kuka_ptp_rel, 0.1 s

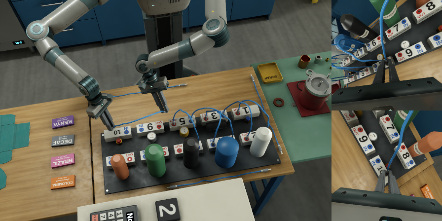R joints 77 62 -94 102 76 -55 -11, 640 -371 919, 30 19 -94, 78 -61 13, 11. L joints 90 -7 -110 87 66 -88 80, 618 -102 961, 43 24 -87, -23 -90 -36, 12. Torso joints 794. Base. Camera 1499 -174 2326, -54 5 -84, 16 99 -5

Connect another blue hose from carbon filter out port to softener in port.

R: PTP_REL {A1 -0.68, A2 -0.43, A3 0.54, A4 -0.83, A5 0.34, A6 2.58, A7 1.20}
R: GRIP(0.3)
L: PTP_REL {A1 -0.44, A2 -0.39, A3 -0.23, A4 -1.23, A5 -2.05, A6 0.10, A7 3.39}
L: GRIP(0.0)
